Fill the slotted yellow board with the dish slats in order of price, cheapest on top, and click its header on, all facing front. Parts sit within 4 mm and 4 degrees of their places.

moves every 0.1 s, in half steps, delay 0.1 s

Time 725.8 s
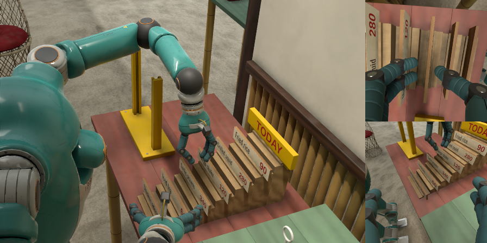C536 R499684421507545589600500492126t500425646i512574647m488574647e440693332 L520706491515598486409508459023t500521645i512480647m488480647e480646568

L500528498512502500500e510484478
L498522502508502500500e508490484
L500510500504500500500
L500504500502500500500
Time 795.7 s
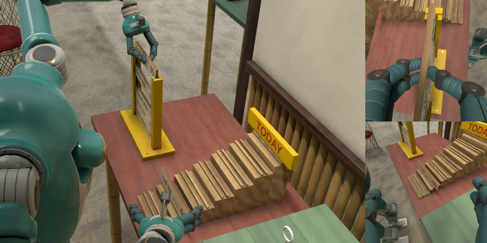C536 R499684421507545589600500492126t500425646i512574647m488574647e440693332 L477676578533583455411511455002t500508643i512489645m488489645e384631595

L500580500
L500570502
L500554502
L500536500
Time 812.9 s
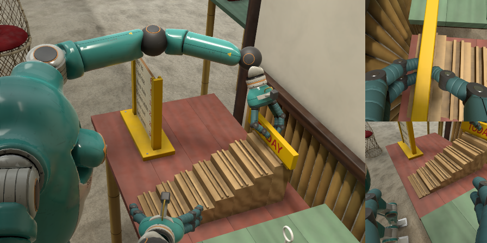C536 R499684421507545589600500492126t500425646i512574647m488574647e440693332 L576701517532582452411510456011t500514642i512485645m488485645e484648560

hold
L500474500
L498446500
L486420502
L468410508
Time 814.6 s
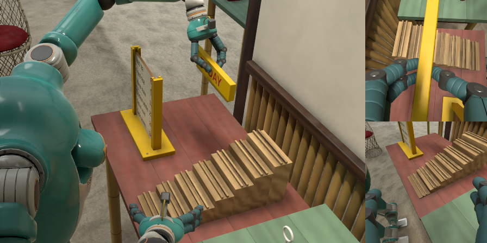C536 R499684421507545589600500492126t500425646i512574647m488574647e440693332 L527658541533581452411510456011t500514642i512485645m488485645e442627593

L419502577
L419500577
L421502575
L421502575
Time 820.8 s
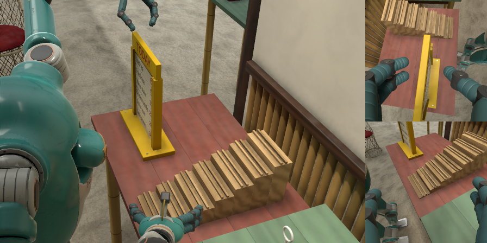C536 R499684421507545589600500492126t500425646i512574647m488574647e440693332 L475642575533582453411511455050t500534645i512468646m488467647e390630597

hold
hold
hold
hold
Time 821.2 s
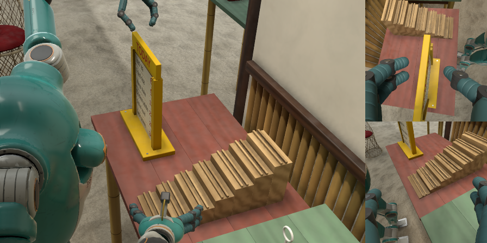C536 R499684421507545589600500492126t500425646i512574647m488574647e440693332 L475642575533582453411511455050t500534645i512468646m488467647e390630597

done
